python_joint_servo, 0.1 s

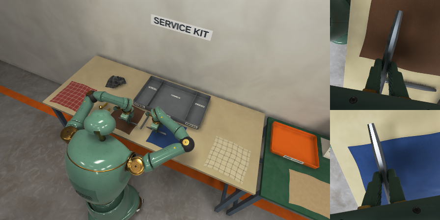R joints 140 51 -108 121 -102 105 -57, 463 -214 85, -1 -1 -100, 100 1 -1, 13. L joints 115 14 -77 107 147 -129 51, 444 11 92, 1 1 -100, 100 0 1, 13. Torso joints 157. Base. Camera -242 -491 1287, 59 19 -78, 38 -92 7
right.servo_j([2.449, 0.884, -1.890, 2.105, -1.782, 1.832, -1.003])
right.gripper.move(0.013)
left.servo_j([2.005, 0.247, -1.341, 1.873, 2.557, -2.246, 0.892])
left.gripper.move(0.013)
torso.move(0.157)
base.move(0.000, 0.000, 0.000)

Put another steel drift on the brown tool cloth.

right.servo_j([2.450, 0.886, -1.890, 2.105, -1.781, 1.833, -1.004])
right.gripper.move(0.000)
left.servo_j([2.007, 0.245, -1.342, 1.871, 2.559, -2.246, 0.892])
left.gripper.move(0.000)
base.move(0.000, 0.036, 0.000)
